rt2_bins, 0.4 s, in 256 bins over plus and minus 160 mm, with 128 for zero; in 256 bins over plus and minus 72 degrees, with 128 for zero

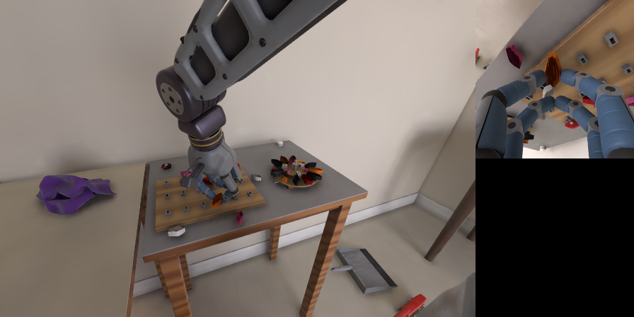R 690 77 64, 23 -19 -95, 65 76 1, 14, tips 18 -17 147, 18 14 147, -18 7 144, -18 -6 144. Base. Head -19 28. Camera 327 160 344, 83 -29 -47, -33 -94 0

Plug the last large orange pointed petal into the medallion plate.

0 129 91 132 129 128 56 255 128 137 122 128 117 119 128 118 119 128 140 120 128 128 128 128 128
